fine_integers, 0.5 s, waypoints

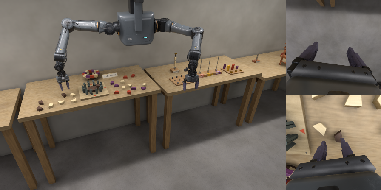R 214 -692 936, 0 0 -100, 41 -91 0, 46. L 534 339 964, 0 0 -100, 0 100 0, 94. Base. Camera 1870 -358 1782, -84 18 -51, 22 97 -2
21380,-69176,93599,-30683,-6620,-21,4596,53368,33928,96442,11,-31411,10,9400,0,0,0

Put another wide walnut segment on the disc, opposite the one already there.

21592,-71226,90552,-30545,-7570,-12,4596,53342,33947,96472,9,-31408,4,9400,-18,-1,4
